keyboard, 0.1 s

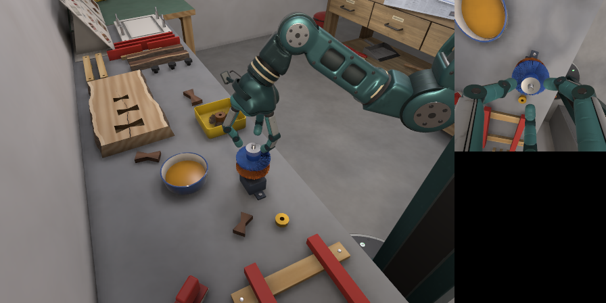R 42 428 494, 0 100 0, 98 0 18, 50, tips 0 -33 153, 29 17 153, -29 17 153. Base. Camera 1430, -3 68 73, 100 4 0

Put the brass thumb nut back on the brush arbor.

> d6 r8 s11 q1 j1
